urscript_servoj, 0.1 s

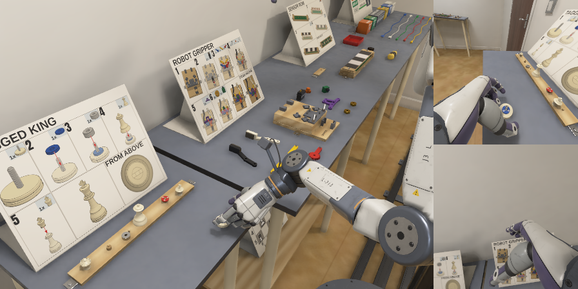R joints 86 44 -78 124 -145 69 -57, 576 -47 492, 39 65 -66, 91 -39 15, 96, tips 15 -12 123, 21 106 124, 4 106 125, -13 107 122, -28 104 102. L joints -12 29 -29 103 -37 -78 153, 428 336 41, 68 5 -73, 6 -100 -1, 47, tips 15 -3 123, 15 -88 122, 6 -44 74, -10 -40 66, -21 -39 60. Torso joints 905. Camera 81 928 719, 44 -69 -57, -83 -56 3
servoj([1.5023, 0.7707, -1.3656, 2.1640, -2.5351, 1.2094, -0.9864]) # right
rq_move(0) # right
set_thumb([0.015, -0.012, 0.123]) # right
set_index([0.021, 0.106, 0.124]) # right
set_middle([0.004, 0.106, 0.125]) # right
set_ring([-0.013, 0.107, 0.122]) # right
set_little([-0.028, 0.104, 0.102]) # right
servoj([-0.2074, 0.5050, -0.5038, 1.7984, -0.6503, -1.3622, 2.6751]) # left
rq_move(129) # left
set_thumb([0.015, -0.003, 0.123]) # left
set_index([0.015, -0.088, 0.122]) # left
set_middle([0.006, -0.044, 0.074]) # left
set_ring([-0.010, -0.040, 0.066]) # left
set_little([-0.021, -0.039, 0.060]) # left
set_torso([0.905])

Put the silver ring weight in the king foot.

servoj([1.5022, 0.7686, -1.3661, 2.1617, -2.5352, 1.2097, -0.9868]) # right
servoj([-0.1836, 0.6003, -0.4983, 1.8058, -0.5577, -1.2856, 2.5509]) # left
rq_move(170) # left
set_thumb([0.016, -0.015, 0.108]) # left
set_index([0.016, -0.076, 0.107]) # left
